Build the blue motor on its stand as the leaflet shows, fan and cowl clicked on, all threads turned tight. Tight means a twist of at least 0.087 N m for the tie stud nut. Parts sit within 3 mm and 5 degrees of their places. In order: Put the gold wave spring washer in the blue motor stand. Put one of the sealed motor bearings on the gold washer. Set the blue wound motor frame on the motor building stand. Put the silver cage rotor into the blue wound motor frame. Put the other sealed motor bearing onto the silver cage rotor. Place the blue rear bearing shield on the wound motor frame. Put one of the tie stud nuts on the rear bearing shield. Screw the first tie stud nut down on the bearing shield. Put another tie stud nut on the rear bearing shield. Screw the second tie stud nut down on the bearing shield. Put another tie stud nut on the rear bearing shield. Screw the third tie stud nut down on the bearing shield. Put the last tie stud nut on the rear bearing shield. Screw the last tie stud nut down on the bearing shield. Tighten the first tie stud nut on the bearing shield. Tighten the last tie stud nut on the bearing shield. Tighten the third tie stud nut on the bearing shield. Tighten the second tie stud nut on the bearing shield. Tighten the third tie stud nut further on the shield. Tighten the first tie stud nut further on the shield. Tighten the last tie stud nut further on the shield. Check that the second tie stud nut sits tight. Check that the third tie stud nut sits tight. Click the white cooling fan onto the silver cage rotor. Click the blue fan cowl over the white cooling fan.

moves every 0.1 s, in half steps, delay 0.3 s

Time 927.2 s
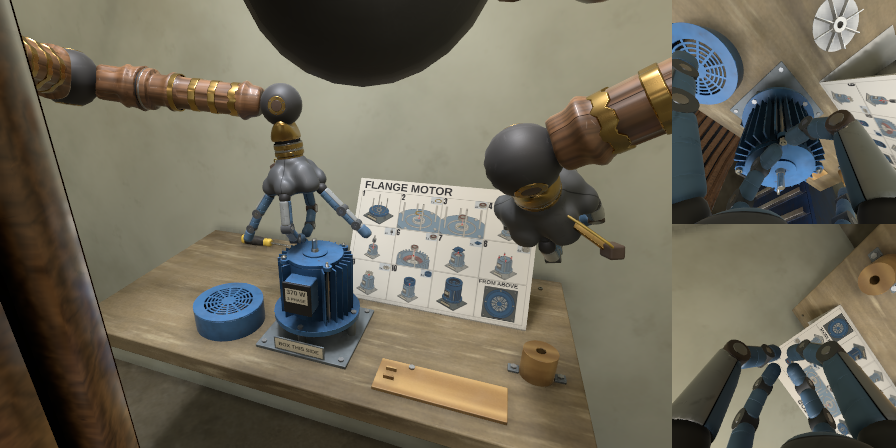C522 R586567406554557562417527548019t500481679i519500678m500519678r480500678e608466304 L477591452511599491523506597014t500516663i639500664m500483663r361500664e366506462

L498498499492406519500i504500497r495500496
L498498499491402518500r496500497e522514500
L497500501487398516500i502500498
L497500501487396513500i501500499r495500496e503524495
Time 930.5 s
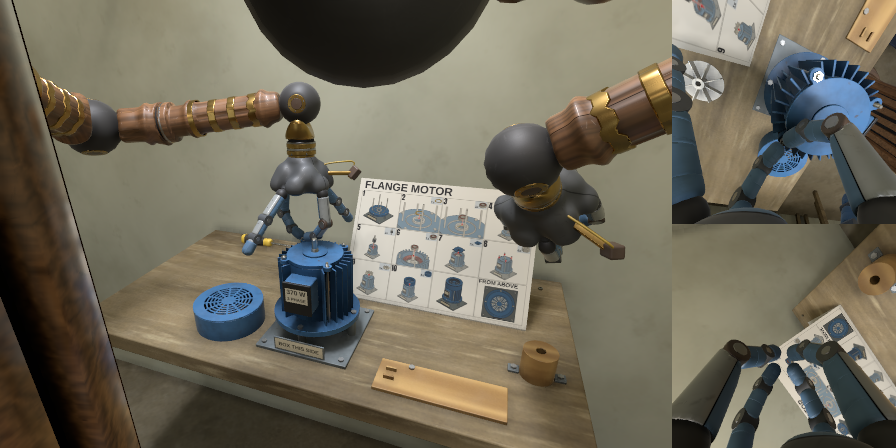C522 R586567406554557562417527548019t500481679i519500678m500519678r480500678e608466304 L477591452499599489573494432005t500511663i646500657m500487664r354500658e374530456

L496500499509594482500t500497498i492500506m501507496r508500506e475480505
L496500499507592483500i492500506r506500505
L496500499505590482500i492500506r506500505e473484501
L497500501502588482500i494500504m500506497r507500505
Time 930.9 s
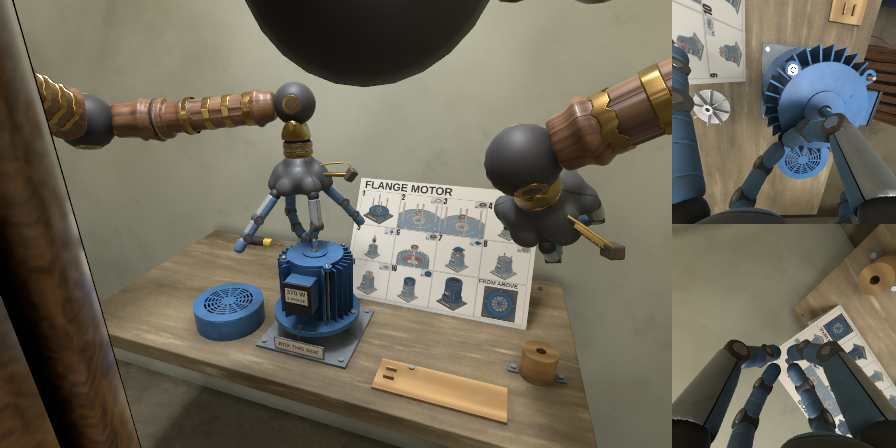C522 R586567406554557562417527548019t500481679i519500678m500519678r480500678e608466304 L477591452503600493540492409004t500511662i641500662m500488663r360500662e372527457

L497500501500586486500i496500503r503500502
L497500501499584487500r501500501e493486503
L499502502499584487500i499500501r502500501
L499502502498586489500r502500501
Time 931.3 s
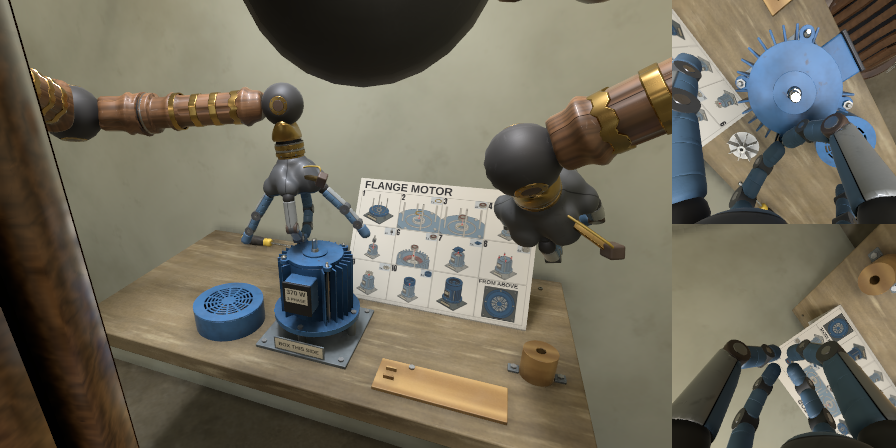C522 R586567406554557562417527548019t500481679i519500678m500519678r480500678e608466304 L477591452511599491473495404004t500511663i632500668m500488663r368500668e366523458

L499502502500588493500t500496497i498500501m500506495r501500500e521480512
L499502502502590494500t500495497i496500502m500507495r504500502
L500502500504592493500i495500503m500508494r506500504
L500502500506596494500t500494496i493500504r508500505e533476512
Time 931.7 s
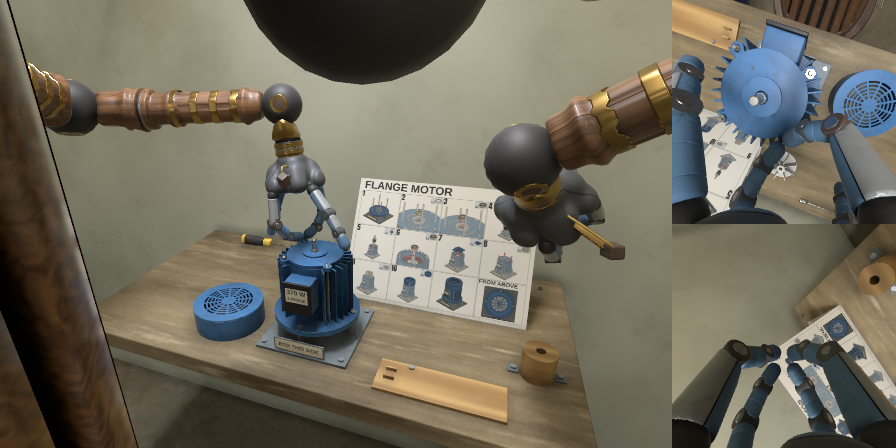C522 R585567406554557562417527548019t500481679i519500678m500519678r480500678e608466304 L477591452511598483420499441003t500511663i631500669m500488663r369500669e365520458

L500502500509598494500i492500504m500509493r508500504
L500502500510600492500e531472511
L501502498512602489500i494500503m499509493r505500502
L501502498514604486500r504500502e510476507
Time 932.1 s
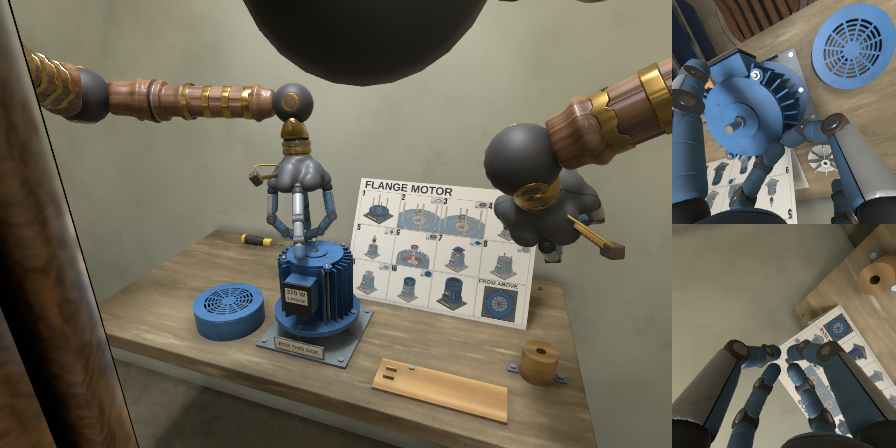C522 R586567406554557562417527548019t500481679i519500678m500519678r480500678e608466304 L477591452502598482400504508003t500511662i624500673m501488663r375500673e370515461

L499500497514604483500
L499502497512600482500
L498502499508594481500i498500501r502500501e479492498
L498502499505590482500
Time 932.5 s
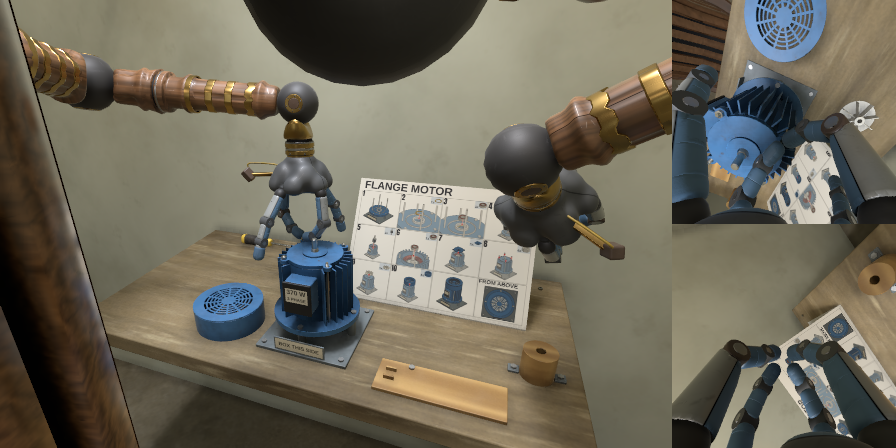C522 R585567406554557562417527548019t500481679i519500678m500519678r480500678e608466305 L477591452500600491436507576003t500511662i618500676m501488663r382500676e374509463

L498502499504588483500
L498502499501586484500e482498498
L498502499500584486500
L498502499499584487500
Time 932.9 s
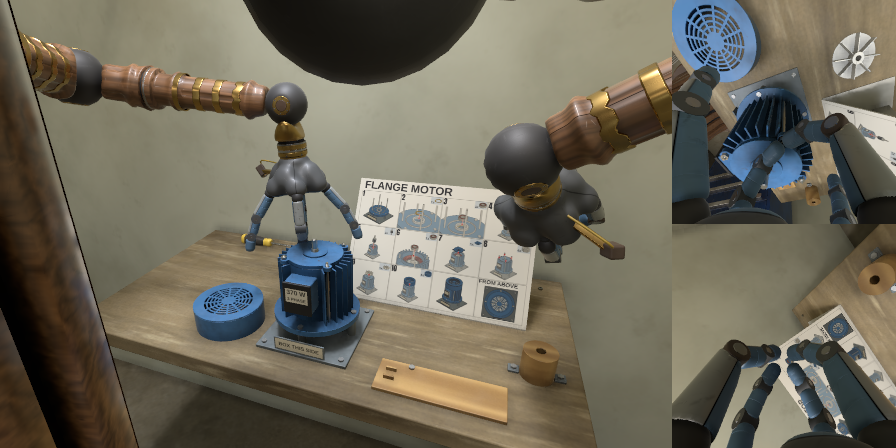C522 R586567406554557562417527548019t500481679i519500678m500519678r480500678e608466304 L477591452508599493502507600003t500511662i616500677m501488663r384500677e369506463

L500502500499584487500e504500501
L500502500499584490500
L500502500500586493500
L500502500502576494500e526496505
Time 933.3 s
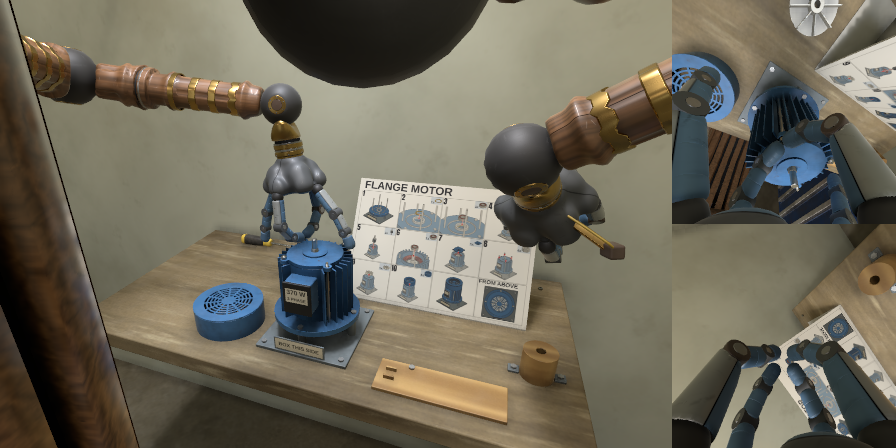C522 R586567406554557562417527548019t500481679i519500678m500519678r480500678e608466304 L477591452512598486563504578004t500511662i616500677m501488663r384500677e366506462

L501502498501542496500
hold
L498502499500500500500
hold
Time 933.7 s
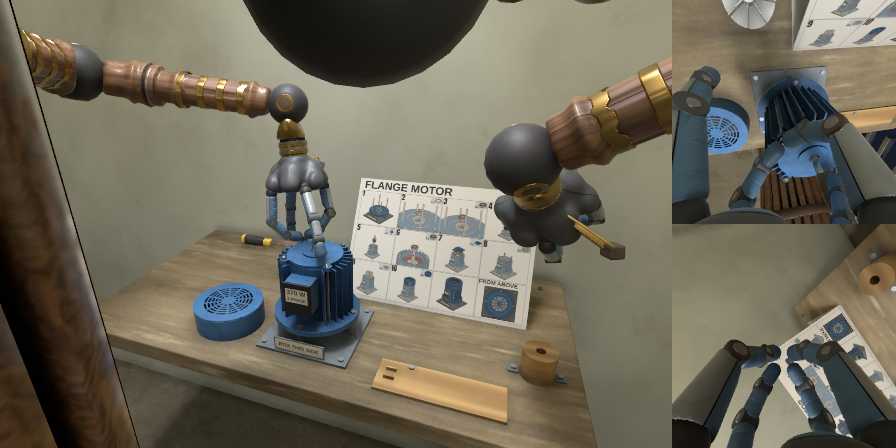C522 R586567406554557562417527548019t500481679i519500678m500519678r480500678e608466304 L477591452507598481595499531004t500511663i616500677m501488663r384500677e369504463

L498498499500500500500
hold
hold
hold
L498500499t500496497m498507496
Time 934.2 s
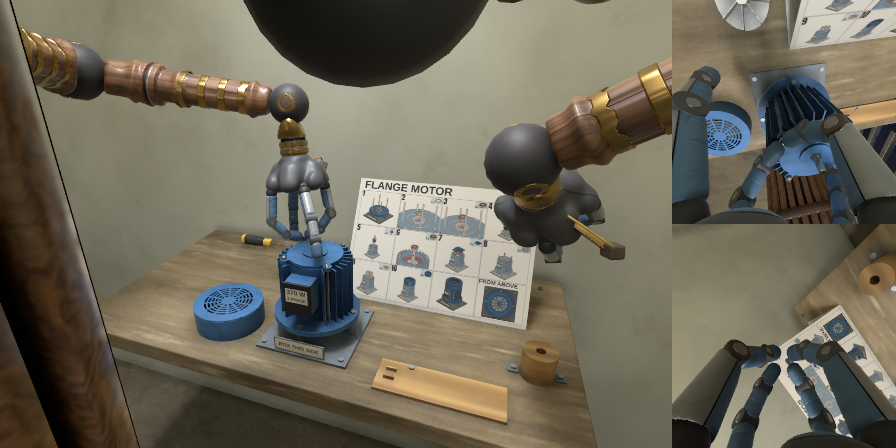C522 R586567406554557562417527548019t500481679i519500678m500519678r480500678e608466304 L477591452507598480596499529004t500511663i616500677m501488663r384500677e369504463

L498502499t500499499m499503499
Lt500501500m500499500
L498502499500494500500t500502500
L498502499499462502500t500503500m500497500
L497500498498430506500t500503500m500497500e483506496
L497500498500416507500t500503500m500496500
L498500496502414508500t500503500i504500498r496500498
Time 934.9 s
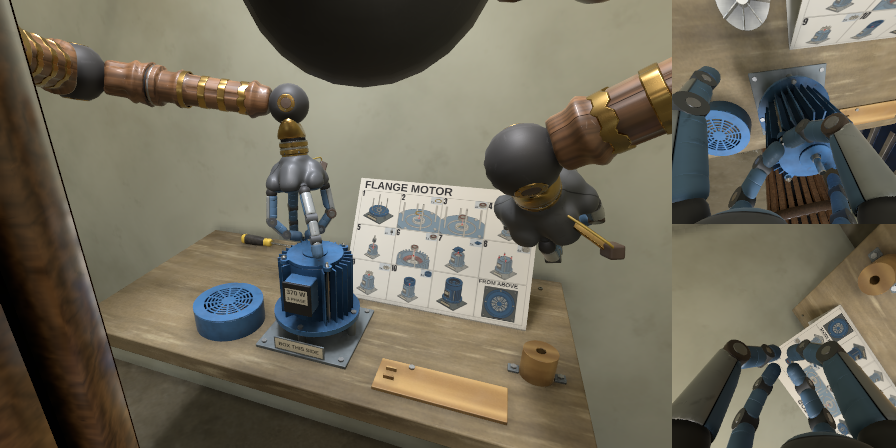C522 R586567406554557562417527548019t500481679i519500678m500519678r480500678e608466304 L477591452507598480595499531005t500512662i616500677m501487663r384500677e369504463

L498498496501414510500i516500491r484500492e492524494
L498498496499416512500i517500491m499500500r483500491
L499500497500416514500i517500490r484500490
L499500497499416516500i515500489r487500490
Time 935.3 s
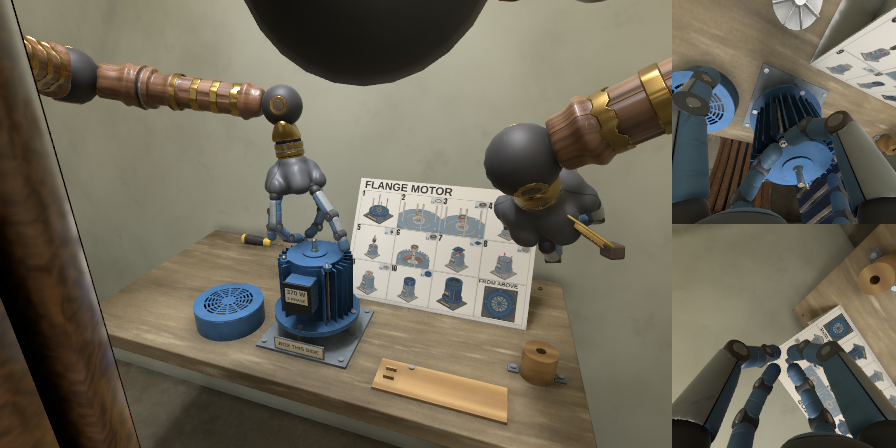C522 R586567406554557562417527548019t500481679i519500678m500519678r480500678e608466304 L478592452512598486562503578013t500516663i616500677m501484662r384500677e366506462

L498498499499414516500i512500491r488500490e531504504
L498498499496410517500i508500493r491500493
L498498499492406519500i504500496e532510502
L498500499490404519500i502500498r498500498
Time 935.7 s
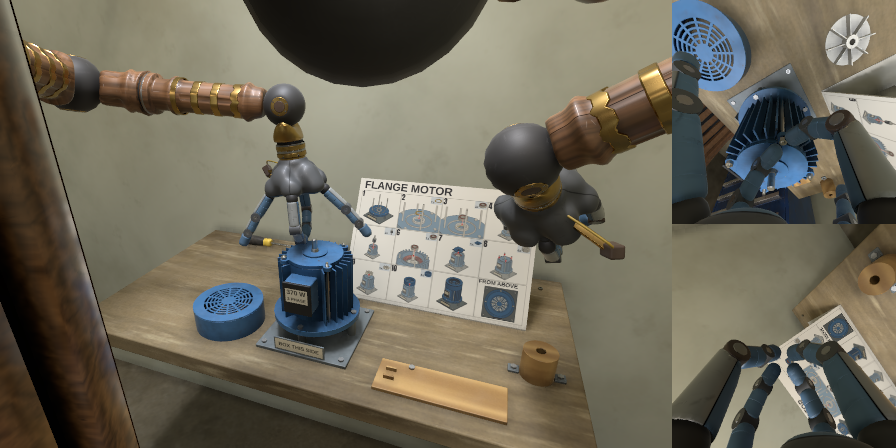C522 R586567406554557562417527548019t500481679i519500678m500519678r480500678e608466304 L478592452508599493502507600014t500517663i637500665m500483662r364500665e368510462

L498500499489400517500e518520498
L497500501488398514500r499500499
L497498501488398511500r497500497e496526492
L496498499489400509500r497500497
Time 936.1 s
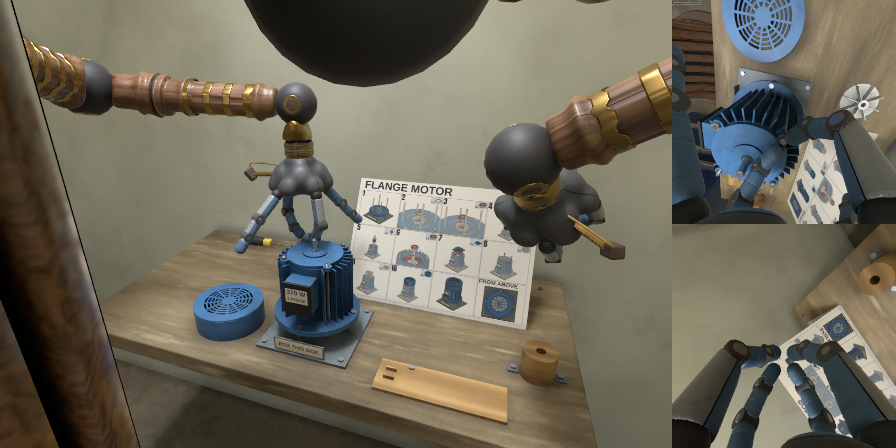C522 R586567406554557562417527548019t500481679i519500678m500519678r480500678e608466304 L477591452500600490436507577014t500517663i645500658m500484662r354500658e373512462

L496498499490402508500r496500496e479528488
L496500499492404504500r497500497
L496500499495406504500r497500497e473526487
L497500498498408506500
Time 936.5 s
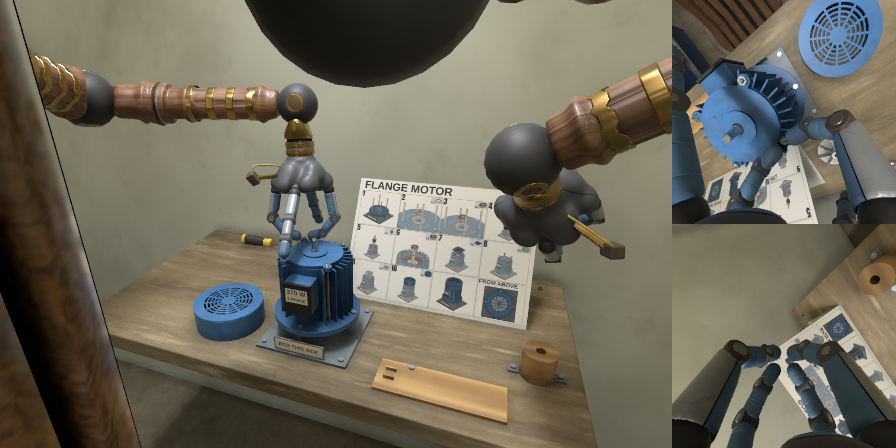C522 R586567406554557562417527548019t500481679i519500678m500519678r480500678e608466304 L478591452502598482400503509014t500517663i646500657m500484662r358500661e372517460

L497498498500412507500r497500497
L498498496502414508500r497500497e494520491
L498500496501414510500r497500497
L498498499499422512500r497500497
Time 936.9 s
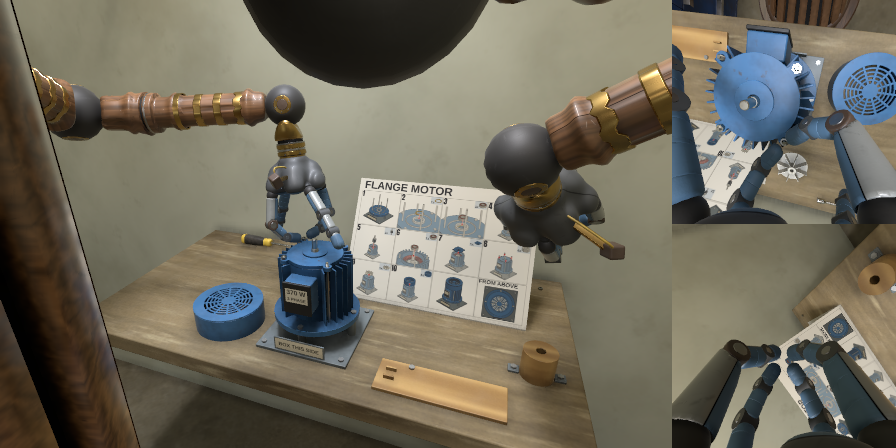C522 R586567406554557562417527548019t500481679i519500678m500519678r480500678e608466304 L477591452511598483419498441014t500517663i646500657m500484662r360500663e366523458

L498498499500454507500r496500497e510506499
L498498499501484503500
hold
L497500498r495500496
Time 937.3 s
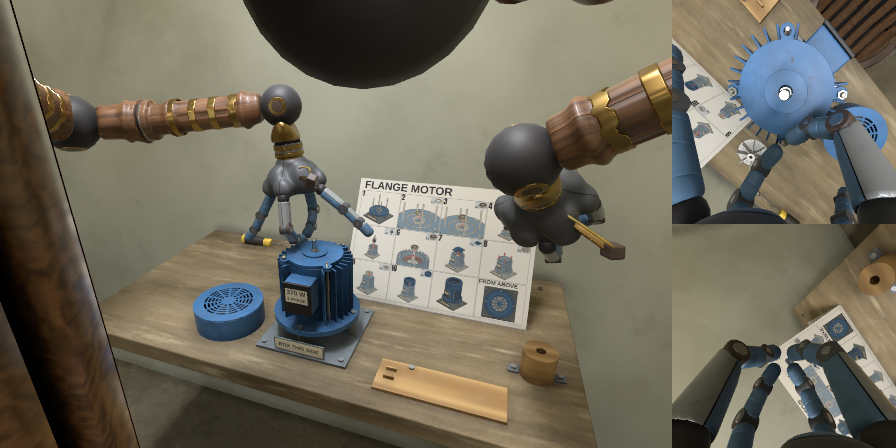C522 R586567406554557562417527548019t500481679i519500678m500519678r480500678e608466304 L477591452511599490471494405014t500517663i646500658m500484662r362500665e365528456

Lr495500496
Lr496500496
Lt500495500m500504500
hold
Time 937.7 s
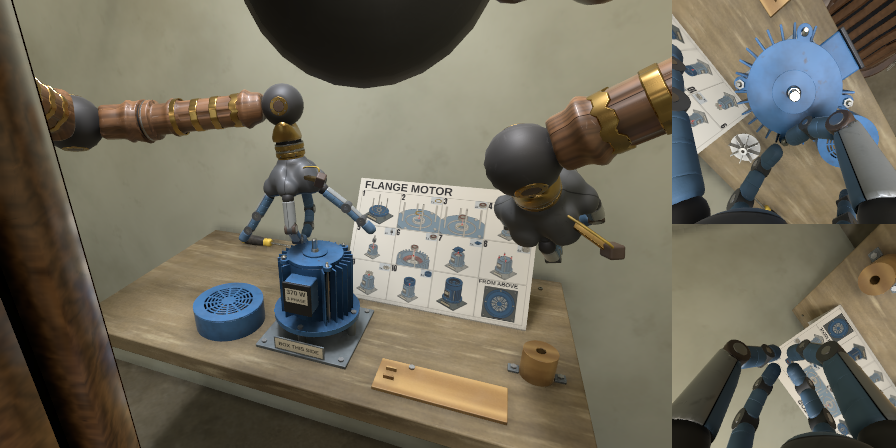C522 R586567406554557562417527548019t500481679i519500678m500519678r480500678e608466304 L478591452511599491478494403014t500517663i646500658m500484662r358500661e366527456

Lt500495500m500505500
Lm500505500
L497498501t500499499m500501499
Lt500497497i497500503m500504496r498500498
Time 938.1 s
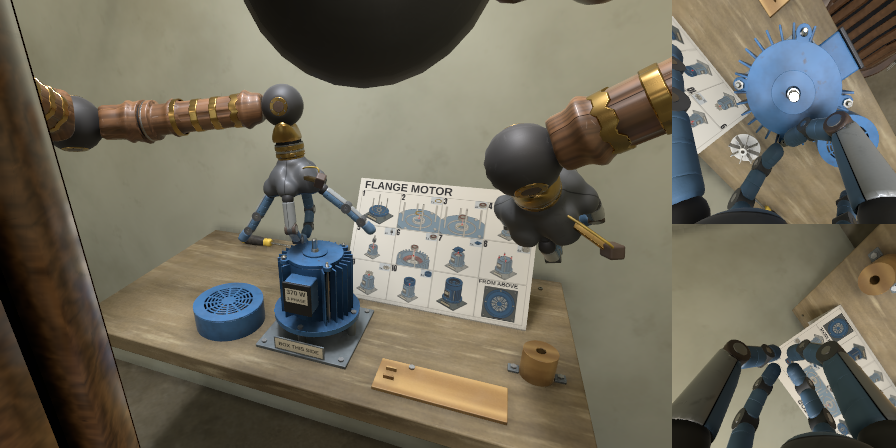C522 R586567406554557562417527548019t500481679i519500678m500519678r480500678e608466304 L478591452511599491477494403008t500513663i646500658m500486663r358500661e366528456

L498500499501524496500i494500505r501500500
L497500501499560490500t500496498i492500506m500504498r502500501
L497500501499580487500i492500506r501500501e496482507
L497500501501586488500i492500506m500505497r501500500
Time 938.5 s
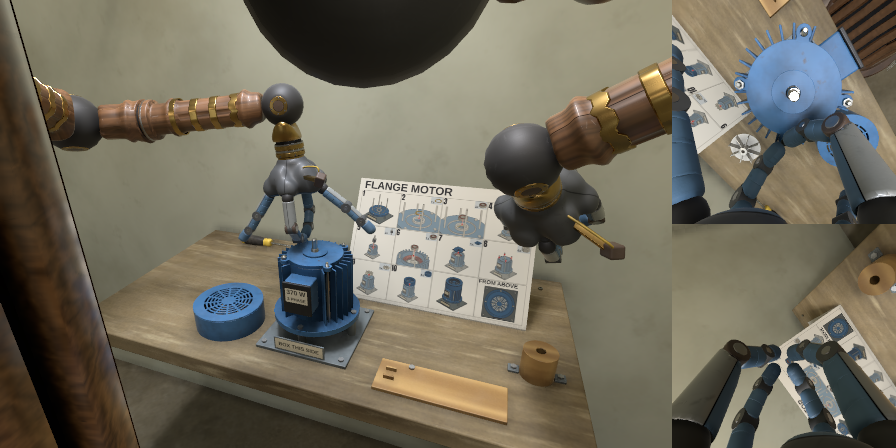C522 R586567406554557562417527548019t500481679i519500678m500519678r480500678e608466304 L478591452511599491477494403004t500512662i645500658m500489662r359500662e366527456

L497500501499588490500t500495497i492500505m500506496r501500500
L499500502500590493500t500495496i492500505m500507495r503500502e526478512
L499500502503592495500t500494496i492500505r508500505
L500500500506594494500i493500504r508500505e535468516
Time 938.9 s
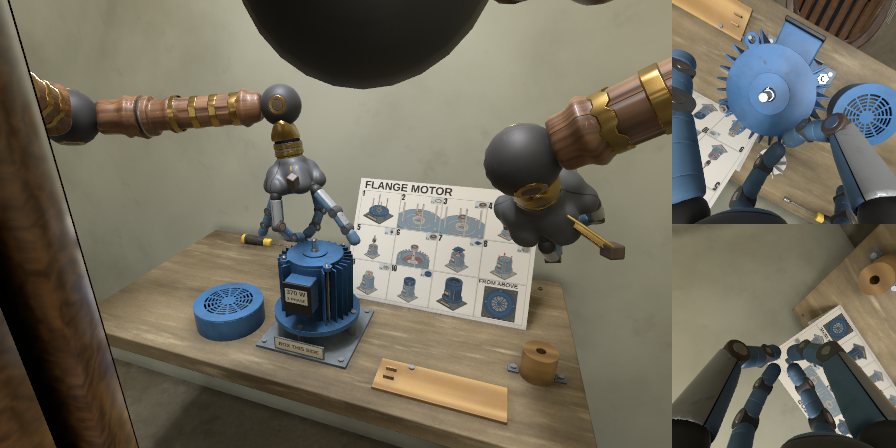C522 R585567406554557562417527548019t500481679i519500678m500519678r480500678e608466304 L477591452512598485430498428004t500512663i636500665m500489662r364500666e365524457

L500500500507598493500i492500504r508500505
L500500500510600492500i492500504r508500505e530472513
L501502498514602490500r508500504
L501500498513602487500i495500503m499508494e513472509
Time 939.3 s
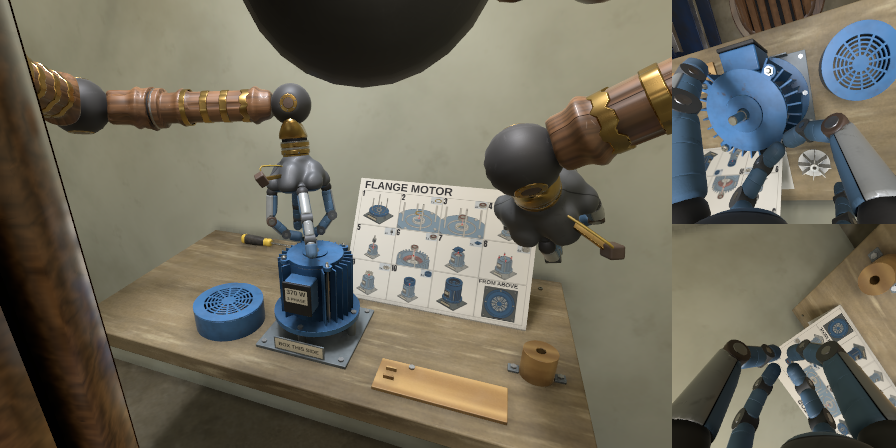C522 R586567406554557562417527548019t500481679i519500678m500519678r480500678e608466304 L477591452504598481401502490004t500512663i626500671m500489662r371500670e370519460

L499500497513602484500
L498500499512600482500i497500502r504500502e491478503
L498500499509596482500
L497502498508592481500
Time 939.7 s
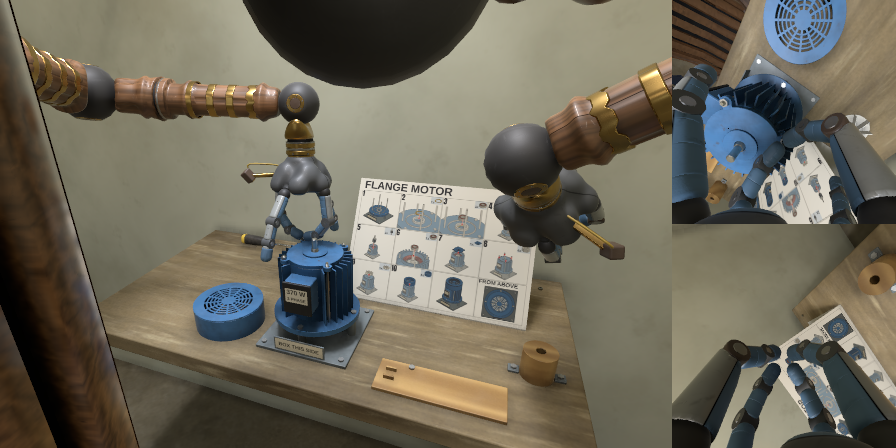C522 R585567406554557562417527548019t500481679i519500678m500519678r480500678e608466304 L477591452499599488422507562004t500512663i618500675m501489662r380500675e374513462

L498502499505590482500
L498502499502588482500e478494497
L498502499501584484500
L498502499500582486500
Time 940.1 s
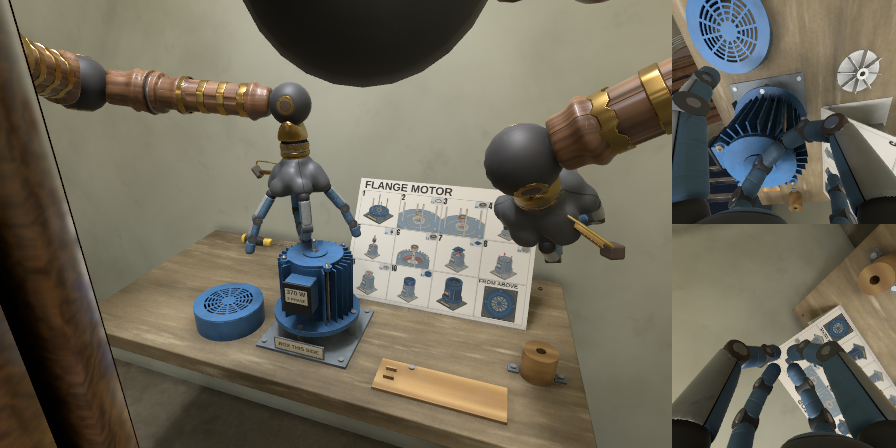C522 R586567406554557562417527548019t500481679i519500678m500519678r480500678e608466304 L477591452506600494485507599004t500511663i616500677m501488662r384500677e369509462

L498502499499584487500
L500502500498584489500e509492504
L500500500500586493500
L500500500502586494500
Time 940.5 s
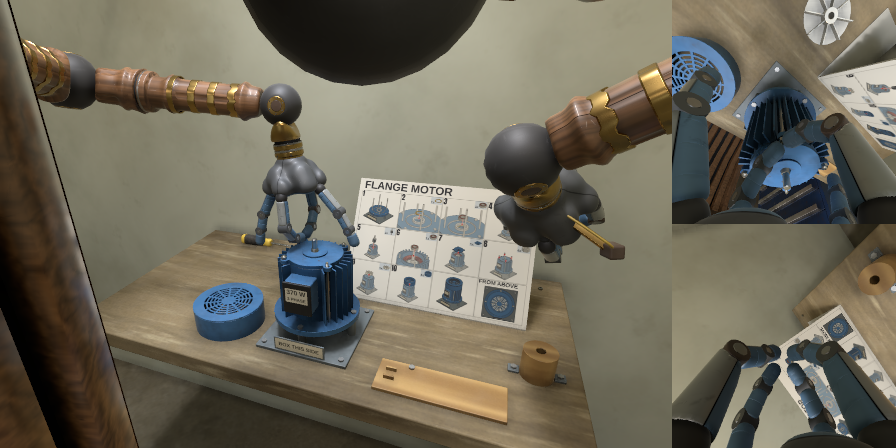C522 R586567406554557562417527548019t500481679i519500678m500519678r480500678e608466304 L477591452512599489549504587004t500511663i616500677m501488662r384500677e365508462

L500500500501560496500
L498502499499524497500
hold
hold
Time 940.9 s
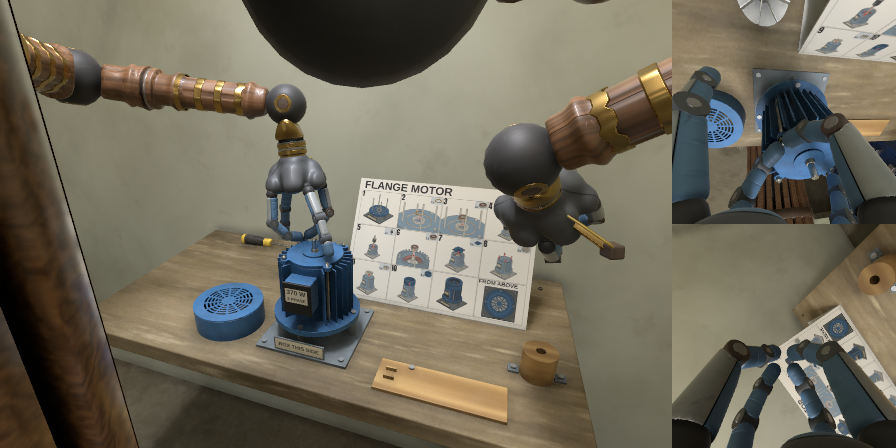C522 R586567406554557562417527548019t500481679i519500678m500519678r480500678e608466304 L477591452508598481592500539004t500511663i616500677m501488662r384500677e368506463

L498498499500500500500
hold
hold
hold
L497498498500500500500
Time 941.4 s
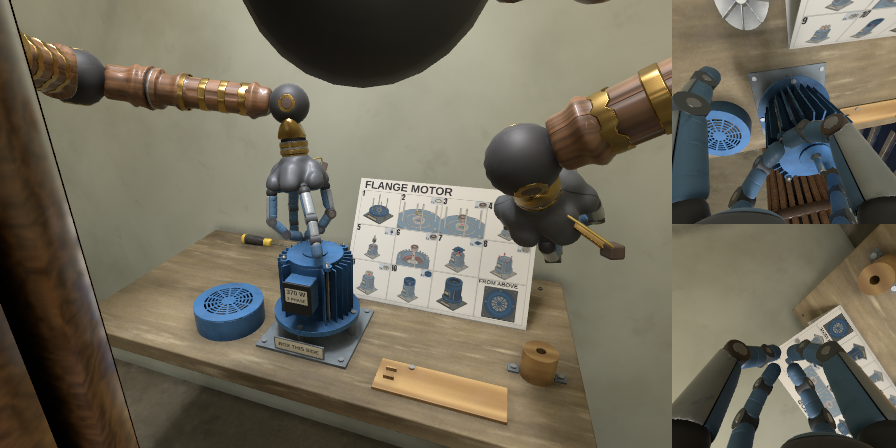C522 R586567406554557562417527548019t500481679i519500678m500519678r480500678e608466304 L477591452507598480596499529004t500511663i616500677m500488662r384500677e369506463

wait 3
L498500499t500496496m498507495
L498502499501498498500t500498498m499503498
Lt500501500m500499500
L498502499500494500500
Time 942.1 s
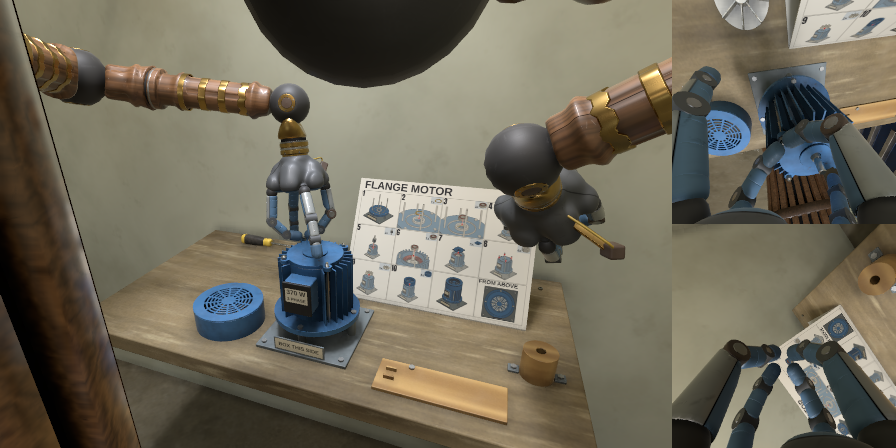C522 R586567406554557562417527548019t500481679i519500678m500519678r480500678e608466304 L477591452507598480596499528004t500511663i616500677m501488662r384500677e369506463

L498502499499462504500t500502500m500498500
L497500498498430506500t500503500m500497500e483506496
L497500498498416506500t500504500m500496500
L495498497502414508500
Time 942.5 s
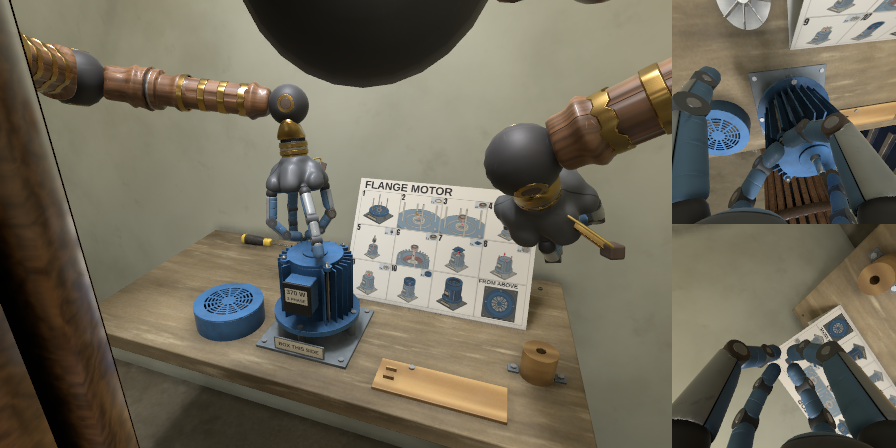C522 R586567406554557562417527548019t500481679i519500678m500519678r480500678e608466304 L477591452508598481594500534005t500511662i616500677m500487662r384500677e369507463

L497498498503414509500t500503501i514500493m500498501r486500493
L499498497502416511500t500501500i517500491r481500489e509502501
L499500497498416513500t500501500i521500487r483500490
L499498497497416515500i517500487r486500490
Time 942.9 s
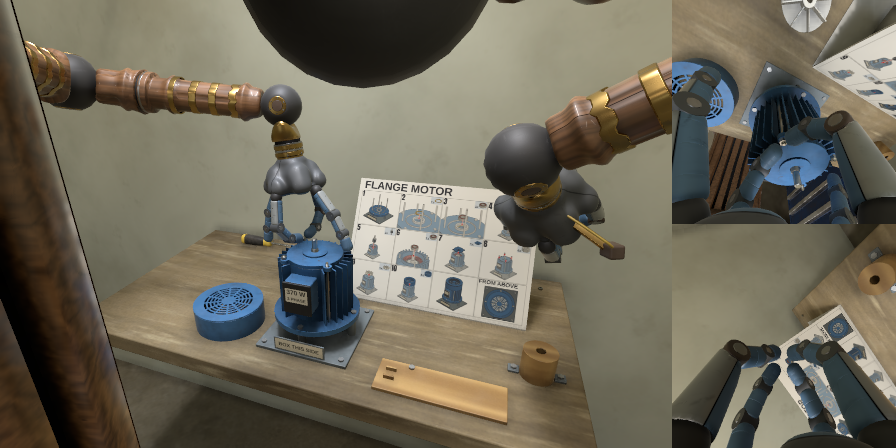C522 R585567406554557562417527548019t500481679i519500678m500519678r480500678e608466304 L477591452512598487556504583013t500516663i616500677m501483662r384500677e365508462

L499498497496414517500i512500491r487500490e531506504
L498498499497410519500i508500493
L497498501494406520500r494500495
L500500500491402518500i501500499m499500500e529516500
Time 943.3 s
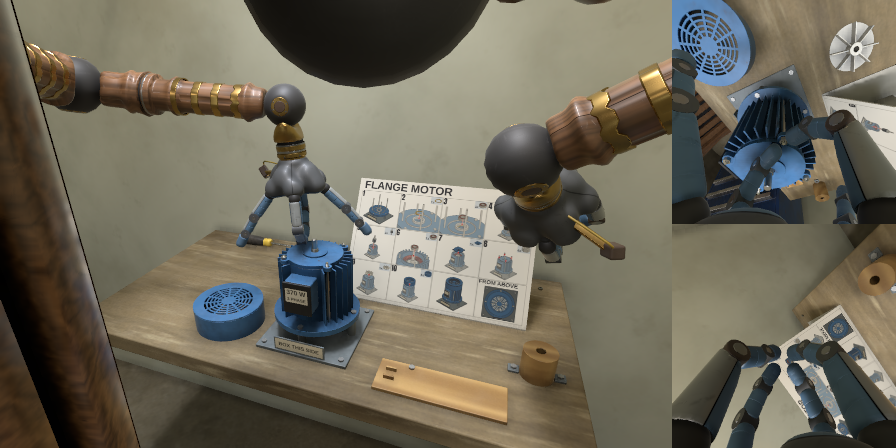C522 R586567406554557562417527548019t500481679i519500678m500519678r480500678e608466304 L478591452508599493494508600015t500517663i639500663m501483663r362500665e367510462

L498500499489398517500i505500496m499500500
L497498501488398514500i505500496e506524494
L497500501486398510500
L496500499487400508500e483530489
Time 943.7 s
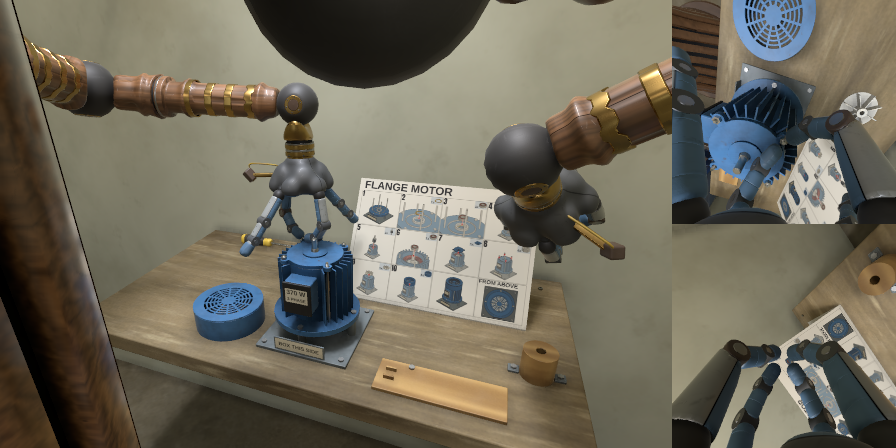C522 R586567406554557562417527548019t500481679i519500678m500519678r480500678e608466304 L478591452500599490428507569014t500517663i642500661m500483663r354500658e373512462

L496500499490402508500
L496498499494404506500e474526488
L497498498497406505500
L497498498498410506500e477522487
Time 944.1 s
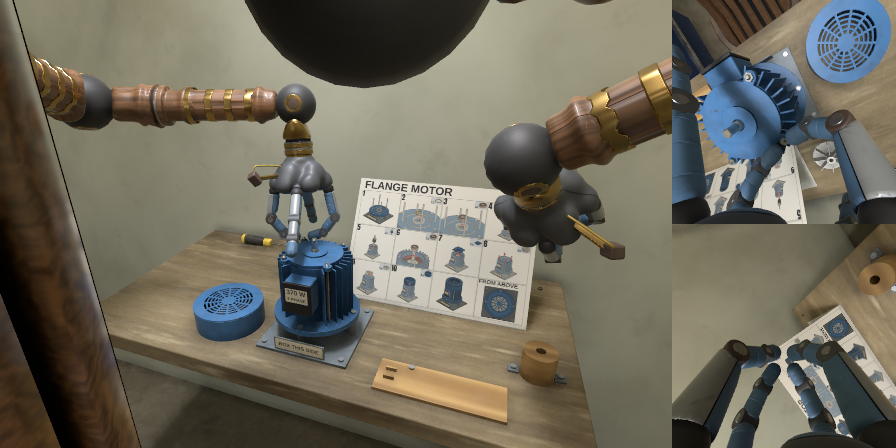C522 R586567406554557562417527548019t500481679i519500678m500519678r480500678e608466304 L477591452503598481400503499014t500517663i645500659m500483663r354500658e371518460

L497500498500412507500
L497500498501412510500
L498500496501414510500e503518495
L498498499501414513500
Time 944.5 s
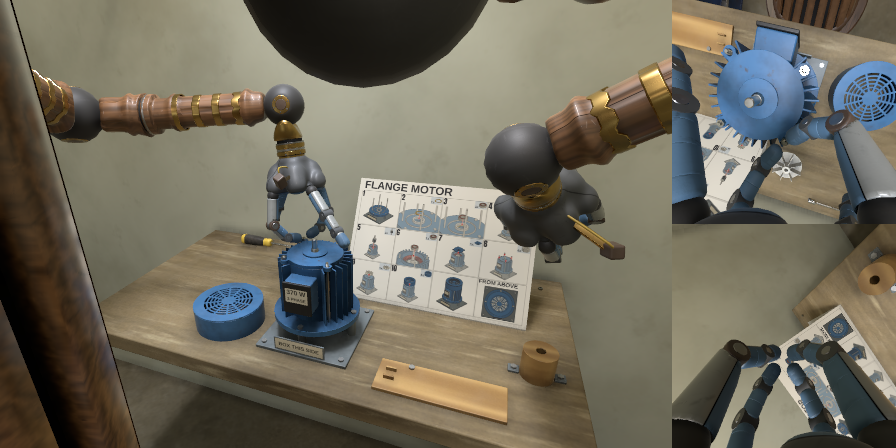C522 R586567406554557562417527548019t500481679i519500678m500519678r480500678e608466304 L477591452511598484425498434014t500517663i645500659m500483663r354500658e366523457

L498498499500412514500
L499498497499412516500e527514499
L499498497496410517500
L498498499493408517500e534518496
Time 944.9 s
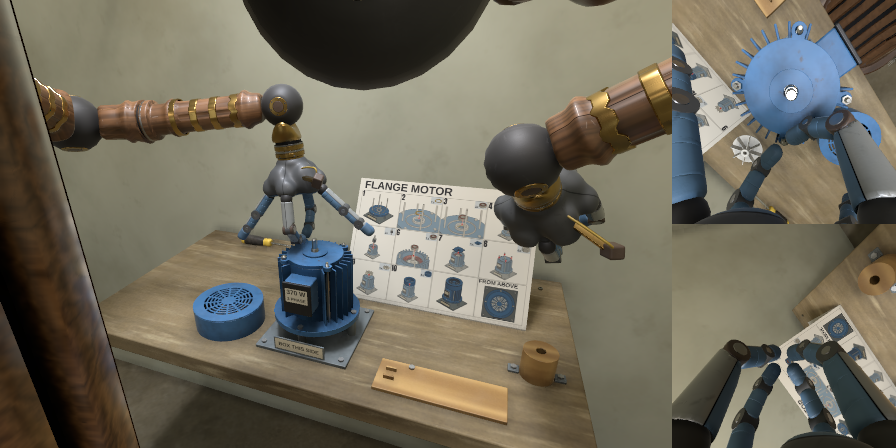C522 R586567406554557562417527548019t500481679i519500678m500519678r480500678e608466304 L477591452510599492482494402014t500517663i645500659m500483663r354500658e365528456

L498500499491404518500
L497500501492418516500e529518495
L498500499496456509500
hold
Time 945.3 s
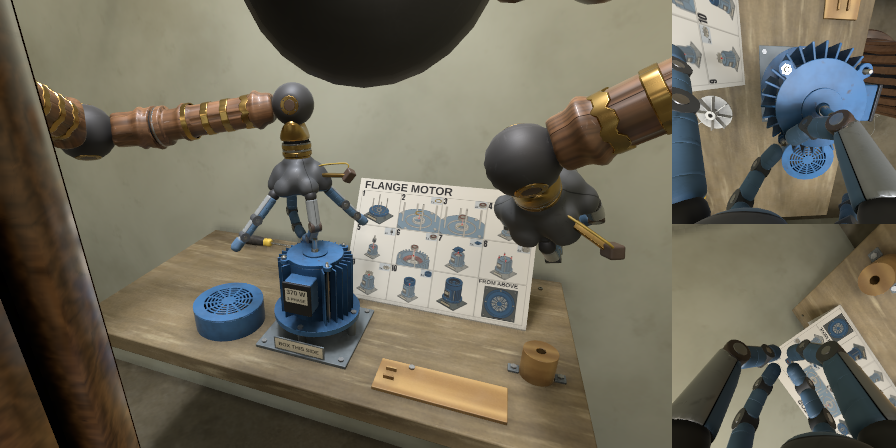C522 R586567406554557562417527548019t500481679i519500678m500519678r480500678e608466304 L477591452502600492550492414014t500517663i645500659m500483663r354500658e371532455

L497498498
hold
hold
Lt500498500m500502500
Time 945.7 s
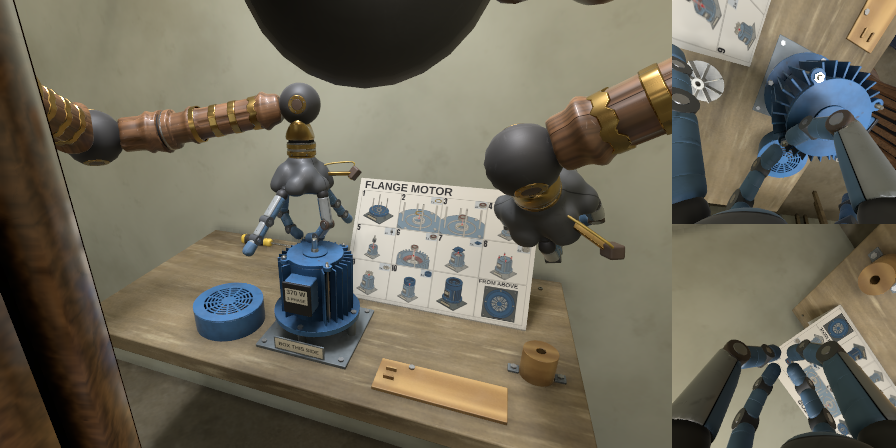C522 R586567406554557562417527548019t500481679i519500678m500519678r480500678e608466304 L477591452499599489573494432014t500517663i645500659m500483663r354500658e375534454

Lt500495500m500505500
hold
Lt500495500m500505500
Lt500495500m500500499
Lt500499499m500503498
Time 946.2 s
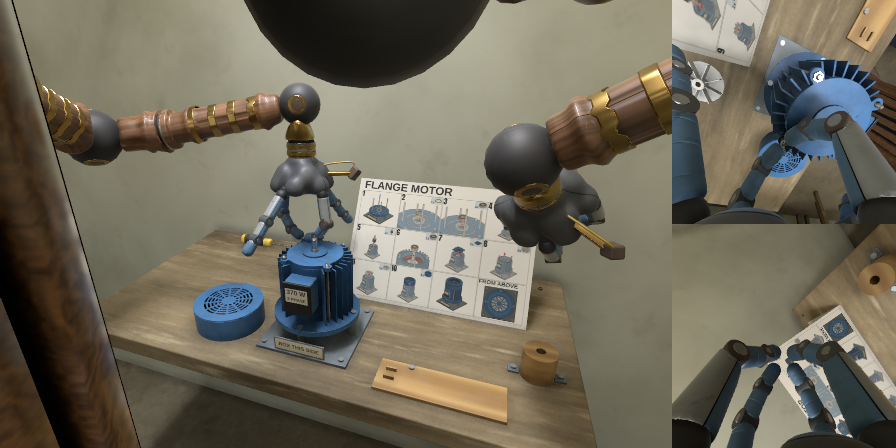C522 R586567406554557562417527548019t500481679i519500678m500519678r480500678e608466304 L477591452499599489573494432009t500514663i645500659m500486663r354500658e375534454

Lt500498497i499500500m500506495r502500502
L497500501501504498500i497500503m500508495r505500504
L497498498503528495500t500497498i495500504m500508495r506500505
L497498498507556490500i496500503m501509494r507500506
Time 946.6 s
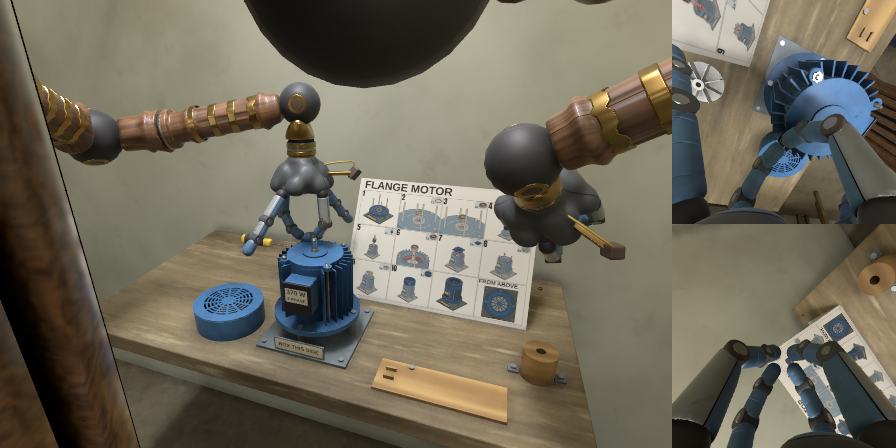C522 R586567406554557562417527548019t500481679i519500678m500519678r480500678e608466304 L477591452499599490573494432006t500511663i645500659m500486664r354500658e375534454

L497500498506568487500t500496497i495500504r508500506e483480508
L497500498504570486500t500495497i492500506m502510493r508500506
L497500498504570486500t500495496i492500506m500508494r507500505
L497500501504568486500r508500505e477484502
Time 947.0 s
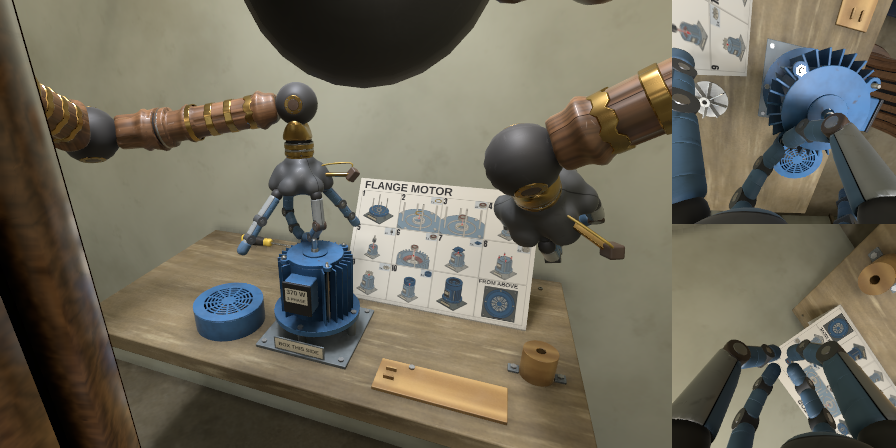C522 R586567406554557562417527548019t500481679i519500678m500519678r480500678e608466304 L477591452501600493551493414004t500511662i638500664m499488662r361500664e373533455

L497500501503568485500i496500502r507500504
L497500501500570486500t500494496i498500501r506500504
L497500501499570487500i498500501r506500503e488486504
L497500501501570488500i495500503
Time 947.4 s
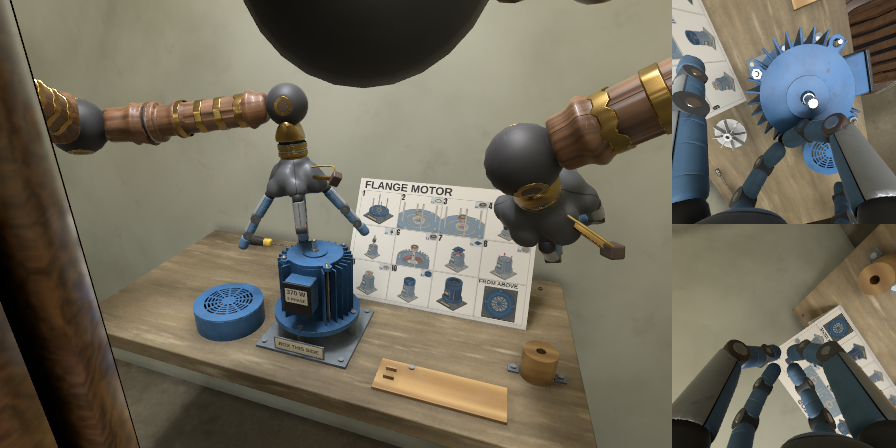C522 R586567406554557562417527548019t500481679i519500678m500519678r480500678e608466304 L477591452508599494500494400004t500511662i630500670m499488662r371500671e368529456

L497500501499570490500
L499500502498564492500r504500502
L499500502499540494500i497500501r505500502
Le502492504
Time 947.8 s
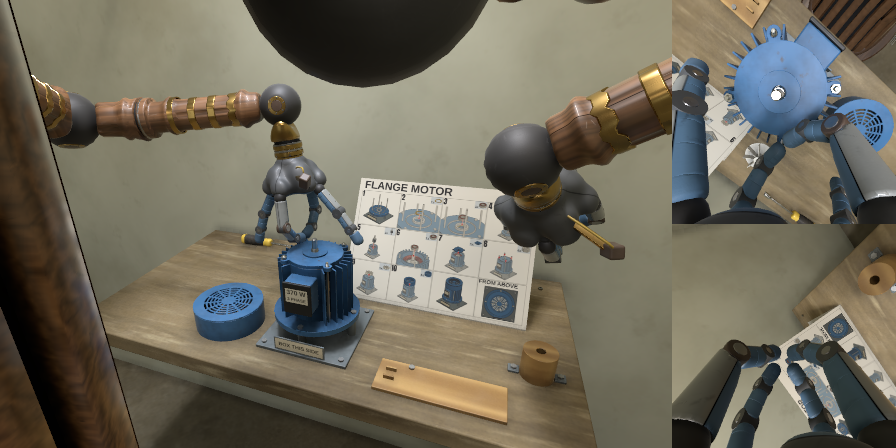C522 R586567406554557562417527548019t500481679i519500678m500519678r480500678e608466304 L477591452512598488448496415004t500511662i626500673m499488662r378500675e364526456

Li497500501r503500501
Li496500502
Lt500492493i497500501m501511492r498500499
Lt500488489i502500499m501517486r494500497
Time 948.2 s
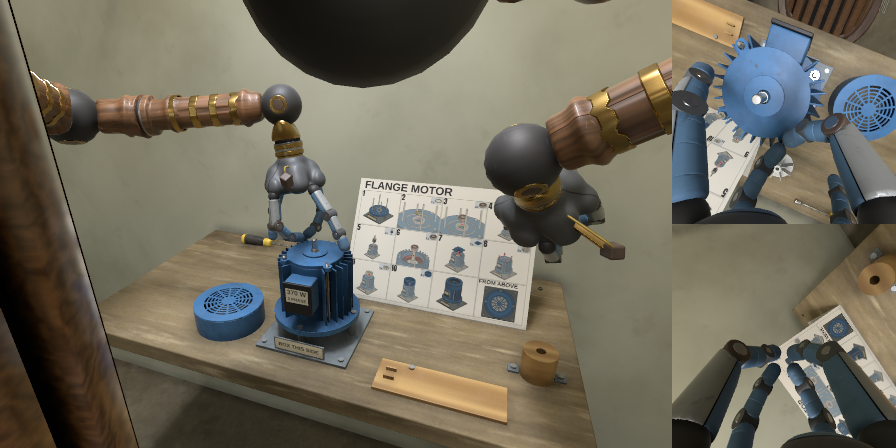C522 R586567406554557562417527548019t500481679i519500678m500519678r480500678e608466304 L477591452512598484429497430004t500512663i622500674m499488662r383500677e365524457

Lt500487489i505500497m501518485r492500496
L497500501500506500500i507500496m501519485r492500496
L499500502501514498500t500486489i505500497
L499502502501516498500t500486488m500520484r497500498
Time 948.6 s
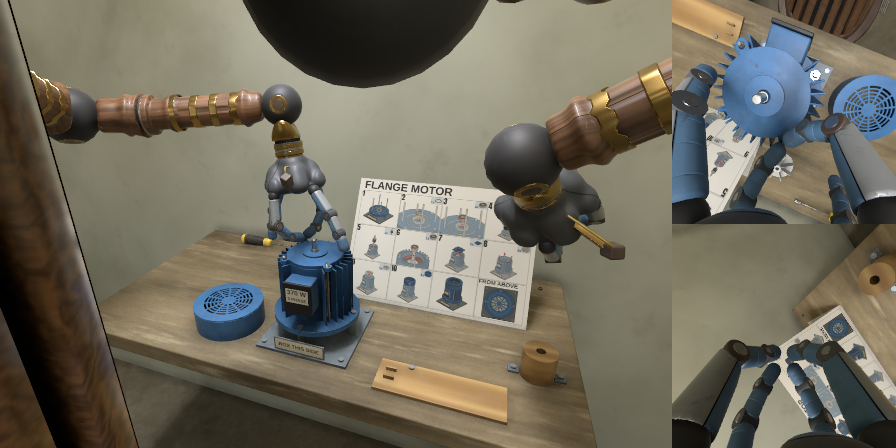C522 R586567406554557562417527548019t500481679i519500678m500519678r480500678e608466304 L477591452512598484429497430004t500512663i620500675m499488662r380500675e365524457

L499502502501516498500t500485487m500520483
L499502502499518497500m500521482
L499502502499518497500
L499502502501516498500t500484486m500522481r501500501
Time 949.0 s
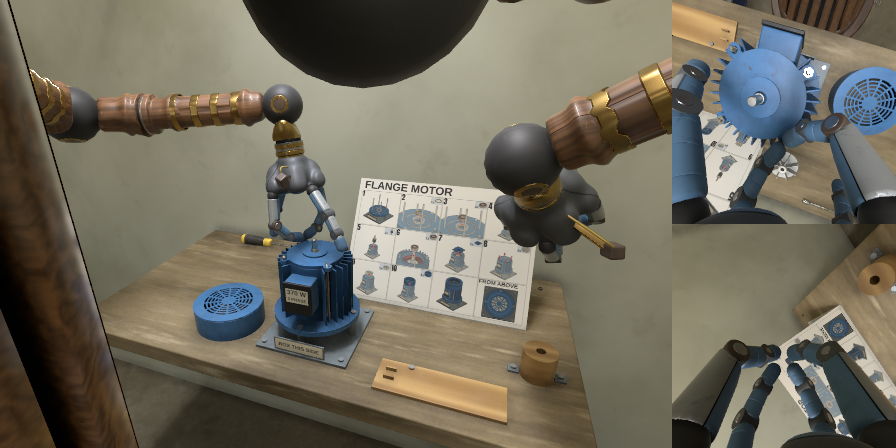C522 R586567406554557562417527548019t500481679i519500678m500519678r480500678e608466304 L477591452511598483422498437003t500511663i626500672m499489663r374500672e365523457

L499504502501516498500i499500501m500523480
L499504502500518500500t500483485m500523479
L499504502500518500500i498500501m500524478r502500501
L499504502501516498500t500482484
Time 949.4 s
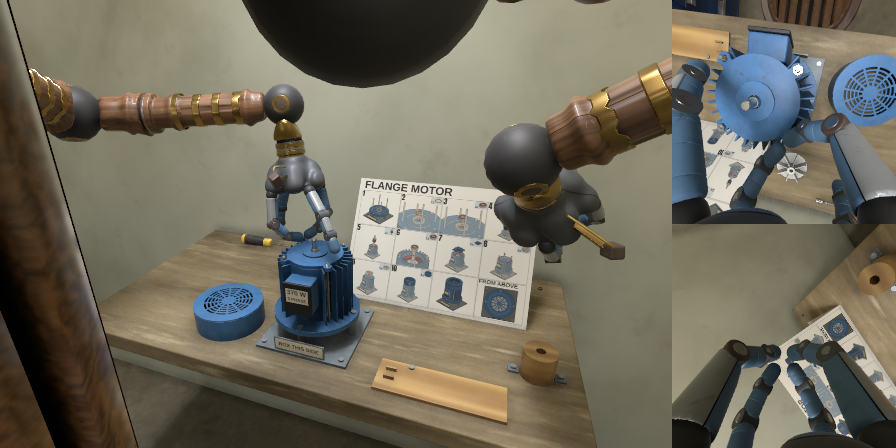C522 R586567406554557562417527548019t500481679i519500678m500519678r480500678e608466304 L477591452510598482414499448003t500511663i626500672m499489663r374500672e366523458

L499504502501516498500i498500501m500525477r502500501e507492504
L499504502501518498500t500481483m500526476
L499504502501518498500
L499506502501516498500t500481482i498500501m500527474r502500501
